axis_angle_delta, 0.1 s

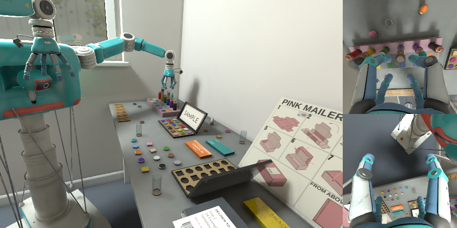R 288 26 307, 0 0 -100, 0 100 0, 126, tips 0 -73 123, 72 0 123, 0 72 123, -72 0 123. L 233 762 169, -4 1 -100, 98 18 -4, 52, tips 0 33 123, 32 0 124, 0 -33 123, -33 0 123. Base. Camera 1032 -212 402, -58 74 -33, 78 63 4

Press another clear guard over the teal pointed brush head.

right position: 0.0 0.0 0.0
left position: 0.1 0.0 0.0; rotation: -0.14 -0.97 -0.21 0.1; gripper: 5.2; thumb: 0.0 0.0 0.0; index: 0.0 0.0 0.0; middle: 0.0 0.0 0.0; ring: 0.0 0.0 0.0
base: 0.0 0.0 0.0
